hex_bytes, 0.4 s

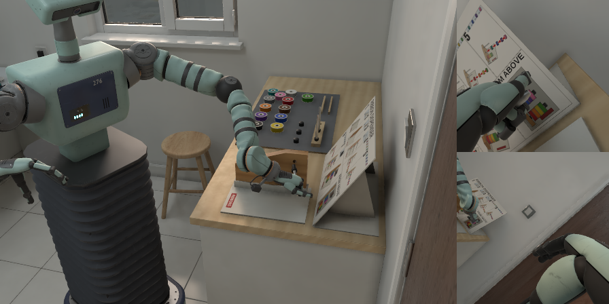R -425 535 779, 50 87 2, 86 -50 3, 81, tips 13 -10 103, 18 89 104, 3 90 105. L 176 811 1073, 27 96 2, -96 27 8, 0, tips 46 -84 65, 19 -39 47, 4 -38 45. Base. Camera 875, -2 51 86, 100 5 0

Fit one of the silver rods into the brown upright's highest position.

80280180080080080000080080080080080080080080080070B7BA8137FE7F7821FFF800800800800800800800800800801802803
